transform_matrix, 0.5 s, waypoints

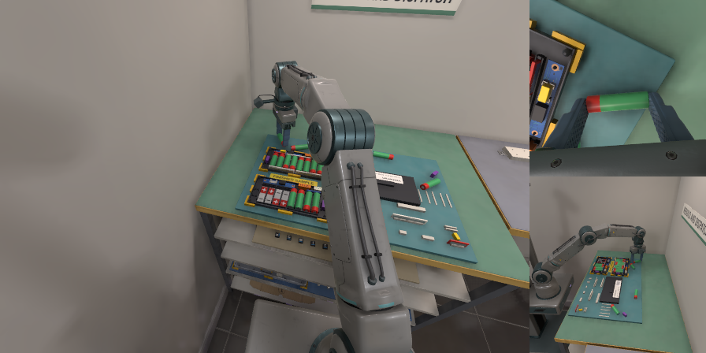R 679 224 33, 0 -1 -100, 90 43 0, 64. Base. Camera 3 165 515, 69 13 -72, 18 -98 0
matrix: -0.426 0.905 0.001 0.679 0.905 0.426 -0.009 0.224 -0.008 -0.003 -1.000 0.033; gripper: 0.064
base: 0.000 0.000 0.000

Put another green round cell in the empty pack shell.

matrix: -0.426 0.905 0.001 0.677 0.905 0.426 -0.009 0.224 -0.008 -0.003 -1.000 0.053; gripper: 0.055
